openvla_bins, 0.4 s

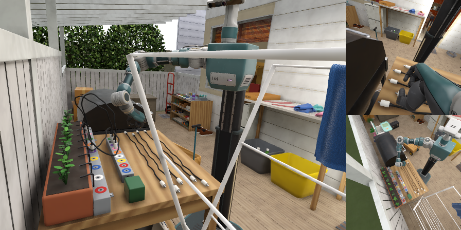R -210 68 1189, -25 79 56, 93 4 36, 10, tips 17 29 107, 18 65 108, 6 43 74, -10 40 66, -21 40 59. Base. Camera 421, 6 -97 -25

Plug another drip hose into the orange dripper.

132 136 140 141 117 118 27 128 128 128 128 128 128 128 128 128 128 128 128 128 128 128 128 128 128
